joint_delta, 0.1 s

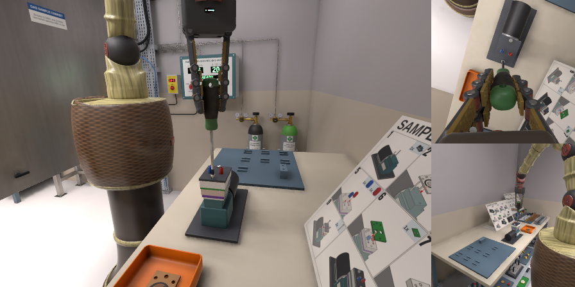R joints 53 18 28 82 0 52 -153, 402 -483 299, -1 1 -100, 98 18 0, 30. Torso joints 412. Camera 426 -908 336, -4 96 -28, 100 3 -3

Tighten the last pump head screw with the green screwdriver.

R500498503504498493796470
